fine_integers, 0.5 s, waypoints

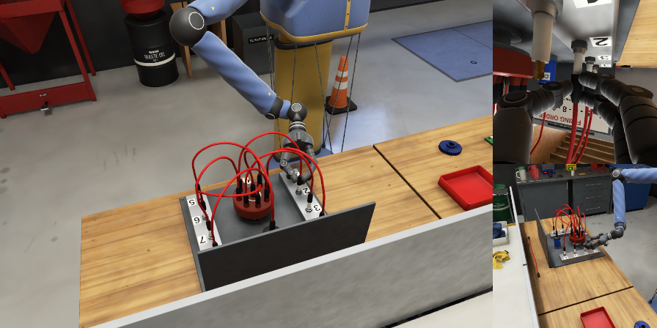R 786 -428 113, 86 -32 -40, 33 94 -2, 6, tips 0 -13 176, 15 14 176, -15 16 177. Base. Camera 1610 -837 1003, -72 19 -67, 30 95 -4
78631,-42788,11312,3229,19602,-2441,609,0,-1345,17565,1517,1434,17646,-1517,1594,17747,0,0,0

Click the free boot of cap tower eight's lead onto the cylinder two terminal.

78770,-42750,11584,3205,19597,-2433,899,0,-1568,17583,1517,1662,17666,-1517,1835,17779,7,0,3
